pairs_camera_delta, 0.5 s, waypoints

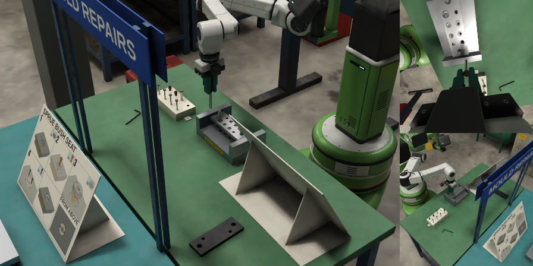R 37 -157 1925, 3 79 61, -83 36 -42, 15. Base. Camera 2103, -3 -79 -61

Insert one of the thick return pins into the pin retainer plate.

position x=+34 y=+38 z=-29 rotation rx=-0.2 ry=+0.0 rz=-0.1 grip=-15 | base forward=+0 left=+0 turn_left=+0.0
